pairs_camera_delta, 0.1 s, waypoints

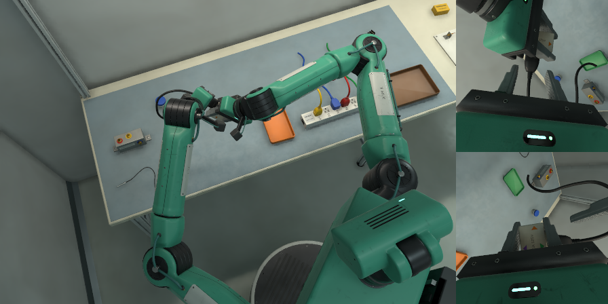R -41 -113 1174, -65 10 76, -74 -31 -59, 39. L -69 -146 1104, 22 -25 94, -58 75 33, 50. Camera 1315, -4 -41 -91

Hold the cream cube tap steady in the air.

R: position x=+0 y=-1 z=+1 rotation rx=+0.0 ry=+0.0 rz=+0.1 grip=-10 | L: position x=+5 y=-8 z=+19 grip=-11
